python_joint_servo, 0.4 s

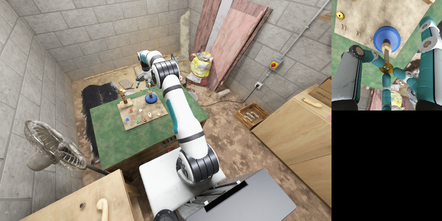R joints 3 58 56 -1 66 24, 766 -44 200, 0 -2 -100, 89 -45 1, 25, tips 0 -20 133, 93 -30 144, 12 16 133, -12 16 133, -90 -29 145. Torso joints 778. Base. Camera 10 156 895, 53 -25 -81, -42 -91 0
arm.servo_j([0.056, 1.006, 0.981, -0.023, 1.153, 0.417])
arm.gripper.move(0.025)
arm.move_thumb(0.000, -0.020, 0.133)
arm.move_index(0.093, -0.030, 0.144)
arm.move_middle(0.012, 0.016, 0.133)
arm.move_ring(-0.012, 0.016, 0.133)
arm.move_little(-0.090, -0.029, 0.145)
torso.move(0.778)
base.move(0.000, 0.000, 0.000)

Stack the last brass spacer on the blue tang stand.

arm.servo_j([0.056, 1.032, 0.980, -0.023, 1.126, 0.418])
arm.gripper.move(0.010)
arm.move_thumb(0.000, -0.016, 0.129)
arm.move_middle(0.009, 0.012, 0.130)
arm.move_ring(-0.009, 0.013, 0.130)
arm.move_little(-0.091, -0.030, 0.145)
